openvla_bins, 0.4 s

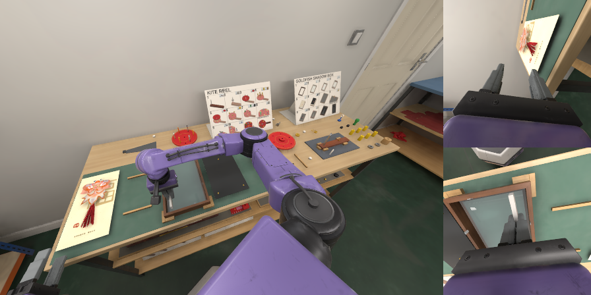R -209 192 597, 1 71 70, -94 24 -23, 7. L -509 333 443, -33 -58 75, 4 78 62, 54. Base. Head -43 45. Camera 623, 0 -71 -71

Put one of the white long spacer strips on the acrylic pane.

127 129 128 128 128 128 0 128 128 128 128 128 128 147 128 128 128 128 128
